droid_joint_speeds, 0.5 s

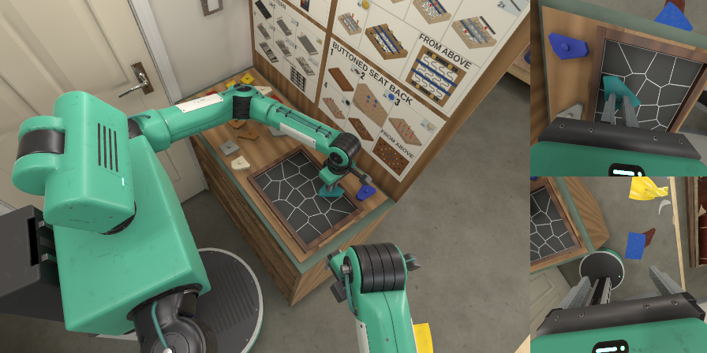R joints 93 66 -69 132 -73 106 -112, 403 -289 297, 0 0 -100, 0 -100 0, 110. L joints 72 18 -76 87 73 -96 -13, 607 20 93, -1 -1 -100, -98 -19 1, 13. Torso joints 661. Base. Camera 215 -320 965, 21 47 -86, 90 -44 -2

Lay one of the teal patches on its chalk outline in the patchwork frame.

[0.00, -0.01, 0.00, 0.00, 0.00, 0.00, 0.01, 0.00, 0.03, -0.27, -0.06, -0.36, -0.02, 0.07, -0.50, 1.00, 0.000, 0.000, 0.000, 0.000]
